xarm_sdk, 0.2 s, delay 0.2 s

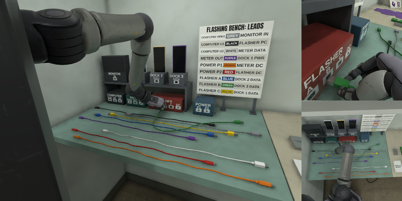R 345 -575 30, 41 -48 -78, -76 -65 0, 4, tips 13 27 104, 14 50 106, 6 37 55, -8 34 49. Base. Camera -380 -160 362, 85 -41 -33, -45 -89 -5
arm.set_servo_cartesian([345.0, -574.6, 30.5, -179.9, -39.0, -49.8])
arm.set_gripper_position(37)
arm.move_thumb(12.7, 27.4, 104.3)
arm.move_index(14.0, 50.1, 105.7)
arm.move_middle(5.5, 36.9, 55.0)
arm.move_ring(-8.3, 33.8, 49.4)
base.move(0.0, 0.0, 0.0)

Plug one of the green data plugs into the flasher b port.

arm.set_servo_cartesian([345.5, -574.1, 38.5, -179.9, -39.0, -49.8])
arm.set_gripper_position(0)
arm.move_thumb(13.3, 36.8, 101.4)
arm.move_index(15.2, 40.4, 102.3)
arm.move_middle(5.5, 37.9, 52.8)
arm.move_ring(-8.3, 34.8, 48.0)
